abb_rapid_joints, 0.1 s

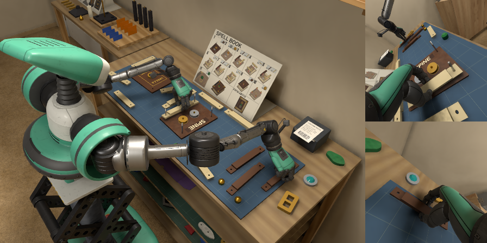R joints 98 40 -120 47 73 -77 105, 609 -500 26, 0 0 -100, 0 -100 0, 22, tips 16 28 124, 24 65 126, 7 66 125, -10 42 59, -21 41 53. L joints 58 20 -40 73 77 -86 -59, 546 57 48, 1 -1 -100, 3 100 -1, 22, tips 16 -33 121, 23 -70 125, 7 -70 125, -10 -42 57, -22 -42 51. Torso joints 258. Base. Camera -193 -859 1081, 46 56 -70, 77 -63 0
T_ROB_R: MoveAbsJ [98.1,39.6,-119.9,47.3,73.1,-76.6,104.8], vmax, fine, tool0;
T_ROB_R: g_MoveTo 22.1;
T_ROB_R: Set_thumb [16.0,28.3,124.3];
T_ROB_R: Set_index [23.6,65.3,125.5];
T_ROB_R: Set_middle [6.5,65.5,125.2];
T_ROB_R: Set_ring [-10.3,41.5,58.7];
T_ROB_R: Set_little [-21.4,40.8,53.4];
T_ROB_L: MoveAbsJ [58.4,20.3,-40.5,72.8,76.9,-86.3,-58.5], vmax, fine, tool0;
T_ROB_L: g_MoveTo 22.4;
T_ROB_L: Set_thumb [16.4,-32.7,121.4];
T_ROB_L: Set_index [22.9,-70.1,125.0];
T_ROB_L: Set_middle [6.6,-70.0,125.2];
T_ROB_L: Set_ring [-9.6,-42.0,56.9];
T_ROB_L: Set_little [-21.7,-41.7,51.4];
Set_torso [257.5];
Set_base [0.0,0.0,0.0];

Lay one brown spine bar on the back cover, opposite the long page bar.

T_ROB_R: MoveAbsJ [97.6,38.7,-119.7,45.7,73.4,-76.5,104.1], vmax, fine, tool0;
T_ROB_R: g_MoveTo 7.0;
T_ROB_R: Set_thumb [17.2,34.2,123.2];
T_ROB_R: Set_index [23.1,61.4,124.4];
T_ROB_R: Set_middle [6.4,62.9,124.4];
T_ROB_R: Set_ring [-9.7,41.0,59.2];
T_ROB_R: Set_little [-20.9,40.8,53.4];
T_ROB_L: MoveAbsJ [57.4,19.8,-40.8,70.9,76.9,-85.4,-60.3], vmax, fine, tool0;
T_ROB_L: g_MoveTo 34.0;
T_ROB_L: Set_thumb [17.3,-20.5,125.5];
T_ROB_L: Set_index [22.8,-70.1,125.0];
T_ROB_L: Set_middle [6.6,-69.4,125.1];
T_ROB_L: Set_ring [-9.8,-42.5,56.5];
T_ROB_L: Set_little [-21.4,-41.7,51.3];
Set_torso [256.6];
